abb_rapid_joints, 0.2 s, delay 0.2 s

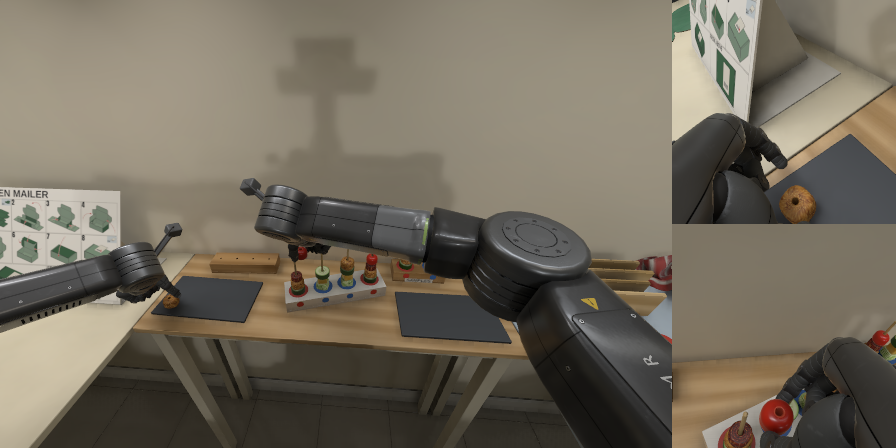R joints 98 -9 -91 72 -124 87 -62, 529 168 179, 17 30 -94, 88 -48 0, 14, tips 15 25 124, 15 65 126, 7 44 65, -10 42 57, -22 41 52. L joints 95 78 -108 106 44 -76 126, 465 517 61, 34 -5 -94, -15 -99 0, 34, tips 15 -13 125, 15 -80 126, 6 -44 74, -10 -40 66, -22 -39 60. Torso joints 335. Base. Camera 88 18 548, 83 13 -54, 16 -99 0
T_ROB_R: MoveAbsJ [98.3,-9.1,-91.3,72.3,-123.8,87.1,-61.9], vmax, fine, tool0;
T_ROB_R: g_MoveTo 14.1;
T_ROB_R: Set_thumb [14.9,25.3,124.4];
T_ROB_R: Set_index [15.2,64.7,125.6];
T_ROB_R: Set_middle [6.9,44.0,65.0];
T_ROB_R: Set_ring [-10.3,42.2,57.2];
T_ROB_R: Set_little [-21.8,41.3,51.9];
T_ROB_L: MoveAbsJ [94.8,78.5,-108.1,105.6,44.0,-75.9,126.3], vmax, fine, tool0;
T_ROB_L: g_MoveTo 34.0;
T_ROB_L: Set_thumb [15.4,-13.1,124.5];
T_ROB_L: Set_index [15.2,-80.3,125.9];
T_ROB_L: Set_middle [6.2,-43.9,74.1];
T_ROB_L: Set_ring [-10.2,-40.4,65.6];
T_ROB_L: Set_little [-21.5,-39.4,59.6];
Set_torso [334.7];
Set_base [0.0,0.0,0.0];

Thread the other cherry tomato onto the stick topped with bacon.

T_ROB_R: MoveAbsJ [98.0,-13.5,-91.5,64.4,-123.7,84.9,-64.7], vmax, fine, tool0;
T_ROB_R: g_MoveTo 0.1;
T_ROB_R: Set_thumb [15.2,32.2,123.2];
T_ROB_R: Set_index [15.6,57.6,124.0];
T_ROB_R: Set_middle [6.8,44.1,64.9];
T_ROB_R: Set_ring [-10.5,42.5,57.2];
T_ROB_R: Set_little [-21.2,40.4,52.5];
T_ROB_L: g_MoveTo 33.9;
T_ROB_L: Set_index [15.3,-80.3,125.9];
T_ROB_L: Set_middle [6.2,-43.9,74.2];
T_ROB_L: Set_ring [-10.2,-40.6,65.7];
T_ROB_L: Set_little [-20.7,-39.0,59.4];
Set_base [0.0,-0.1,0.0];
